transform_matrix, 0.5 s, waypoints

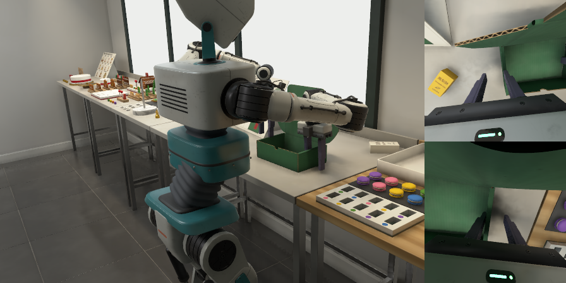R 476 -60 17, 1 -5 -100, 2 -100 5, 50. L 473 219 88, 1 2 -100, 1 -100 -2, 50. Base. Camera -599 -1045 582, 51 81 -30, 83 -55 -6
right matrix: 1.000 0.015 0.007 0.476 0.015 -0.999 -0.051 -0.060 0.006 0.051 -0.999 0.017; gripper: 0.050
left matrix: 1.000 0.012 0.006 0.473 0.012 -1.000 0.018 0.219 0.006 -0.018 -1.000 0.088; gripper: 0.050
base: 0.000 0.000 0.000

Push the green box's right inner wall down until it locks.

right matrix: 1.000 0.017 -0.001 0.477 0.016 -0.998 -0.053 -0.052 -0.002 0.053 -0.999 0.024
left matrix: 1.000 0.017 0.000 0.473 0.017 -0.999 0.047 0.222 0.001 -0.047 -0.999 0.074
base: 0.000 0.000 0.001
